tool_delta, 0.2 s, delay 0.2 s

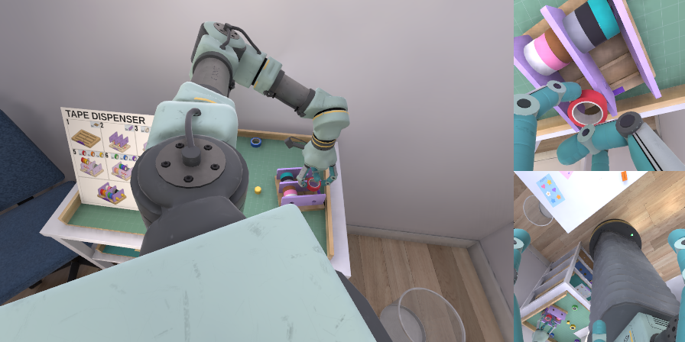R 411 143 -270, 0 100 0, -96 0 -27, 142, tips 0 -82 147, 71 41 147, -71 41 147. L 169 594 447, 0 100 -2, -8 2 100, 44, tips 0 -29 103, 27 -14 147, -28 -14 148. Base. Head 68 51. Camera 687, 0 78 63, 100 0 0

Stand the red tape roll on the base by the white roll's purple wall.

R500500500i500500500m500500500 L500505529511500500497t500500500i498500500m502500500 B500500500
